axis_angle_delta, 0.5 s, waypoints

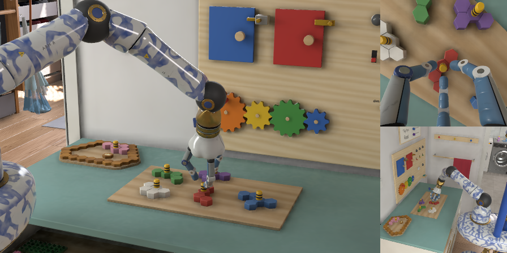R 542 -336 62, 29 16 -94, 14 -98 -12, 28, tips 0 -22 147, 19 11 147, -19 11 147. Base. Camera -830 -823 641, 89 34 -29, 36 -93 0

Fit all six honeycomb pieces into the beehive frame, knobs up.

position: 0.0 -0.1 -1.8; rotation: -0.87 -0.37 -0.34 0.1; gripper: 2.8; thumb: 0.0 -0.1 -0.1; index: 0.0 0.0 0.0; middle: 0.0 0.0 0.0
base: 0.0 0.0 0.0
